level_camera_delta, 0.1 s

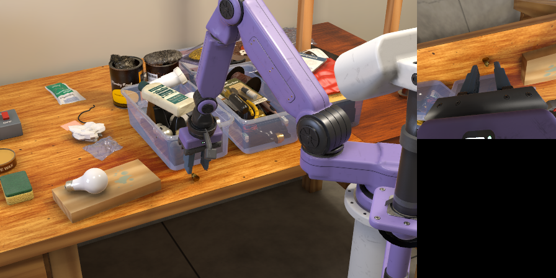R -47 825 1292, -13 96 25, -90 0 -43, 34. Camera 876, -1 50 86, 100 2 0

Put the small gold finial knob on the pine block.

R497511504499499499500
